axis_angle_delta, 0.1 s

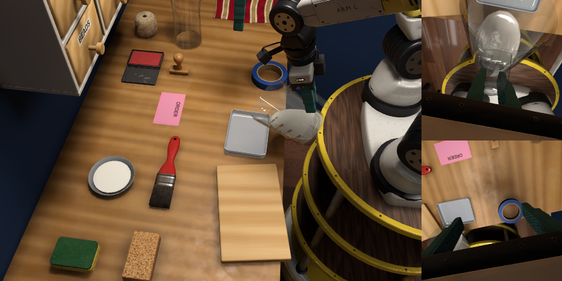R 543 -135 284, 0 0 -100, 0 -100 0, 110. L 347 57 176, -33 3 -94, -11 -99 0, 22. Camera 500 739 894, 8 -60 -80, -99 -14 0

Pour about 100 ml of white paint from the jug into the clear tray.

right position: 0.0 0.0 0.0
left position: 0.0 0.0 0.1; rotation: 0.26 -0.86 -0.43 0.3; gripper: 0.0
